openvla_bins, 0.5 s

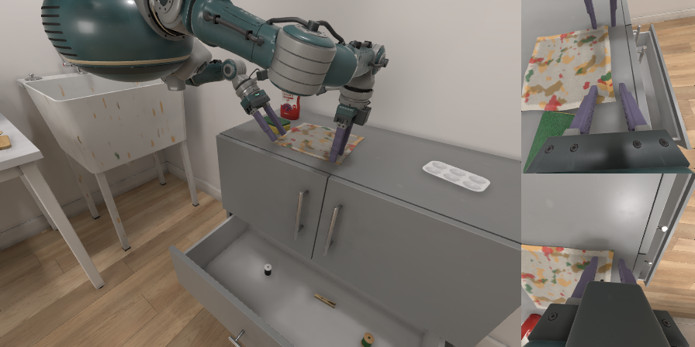R 199 -52 617, -6 79 61, -61 45 -65, 37. L 52 -118 708, 57 82 7, -60 47 -64, 40. Camera 1114, 1 -84 -54

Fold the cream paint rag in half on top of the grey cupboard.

128 133 134 127 128 126 119 127 135 134 130 127 129 126
